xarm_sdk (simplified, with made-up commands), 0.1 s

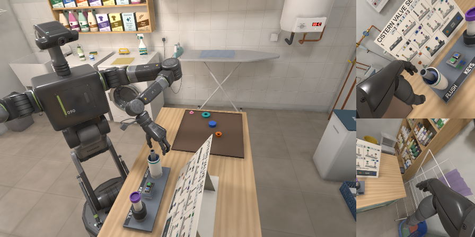R 544 -270 1319, 0 0 -100, 100 0 0, 96, tips 15 -12 123, 21 106 124, 4 106 125, -13 107 122, -28 104 102. L 431 219 1000, -3 3 -100, -92 -38 1, 68, tips 15 -5 124, 24 -88 125, 6 -87 125, -10 -41 62, -22 -40 56. Base. Camera 1071 -82 1654, -68 46 -57, 59 80 -6
right.set_servo_cartesian([543.7, -269.9, 1318.9, -179.9, 0.0, 90.0])
right.set_gripper_position(850)
right.move_thumb(14.9, -12.0, 123.1)
right.move_index(21.1, 105.6, 124.2)
right.move_middle(3.9, 106.3, 125.3)
right.move_ring(-12.6, 106.7, 121.6)
right.move_little(-28.2, 104.4, 102.2)
left.set_servo_cartesian([430.8, 219.2, 999.5, 179.4, 2.3, -67.5])
left.set_gripper_position(600)
left.move_thumb(14.7, -4.9, 124.1)
left.move_index(24.2, -87.7, 125.4)
left.move_middle(6.0, -87.5, 124.7)
left.move_ring(-9.9, -41.2, 62.4)
left.move_little(-22.1, -39.7, 56.0)
base.move(0.0, 0.0, 0.0)

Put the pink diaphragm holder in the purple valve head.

right.set_servo_cartesian([543.7, -269.0, 1319.0, -179.9, 0.0, 90.0])
left.set_servo_cartesian([427.5, 227.0, 999.5, 179.3, 2.2, -67.5])
left.set_gripper_position(598)
left.move_thumb(14.7, -5.5, 124.2)
left.move_index(24.1, -87.6, 125.4)
left.move_middle(5.9, -87.8, 124.8)
left.move_ring(-9.9, -41.0, 64.1)
left.move_little(-21.6, -39.6, 58.0)
base.move(0.0, 0.1, 0.0)
